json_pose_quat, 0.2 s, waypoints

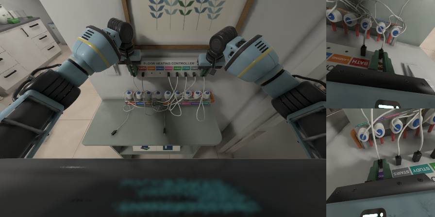R 637 -223 261, 38 -1 -93, 0 100 -1, 13. L 637 162 268, 18 0 -98, 0 100 0, 13. Base. Head 0 51. Camera 107 0 605, 63 0 -77, 0 -100 0
{"right": {"position": [0.637, -0.223, 0.261], "rotation": [0.192, -0.001, 0.981, -0.004], "gripper": 0.013}, "left": {"position": [0.637, 0.162, 0.268], "rotation": [0.092, -0.002, 0.996, -0.001], "gripper": 0.013}, "base": [0.000, 0.000, 0.000], "head": [0.000, 0.883]}

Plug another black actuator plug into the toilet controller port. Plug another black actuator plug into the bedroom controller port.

{"right": {"position": [0.636, -0.224, 0.262], "gripper": 0.028}, "left": {"position": [0.636, 0.162, 0.268], "rotation": [0.093, -0.002, 0.996, -0.001], "gripper": 0.028}, "head": [-0.001, 0.881]}
